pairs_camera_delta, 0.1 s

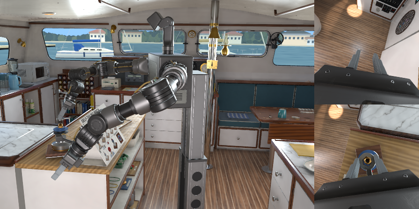R -592 76 1732, -49 87 5, -32 -23 92, 43. L -387 268 1097, -65 74 16, -1 -23 97, 37. Camera 707, 1 -97 -23

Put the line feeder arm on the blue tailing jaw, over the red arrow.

R: position x=-1 y=+12 z=+0 rotation rx=-0.3 ry=+0.1 rz=+0.2 grip=-11 | L: position x=+0 y=-1 z=+1 rotation rx=+0.0 ry=-0.1 rz=+0.0
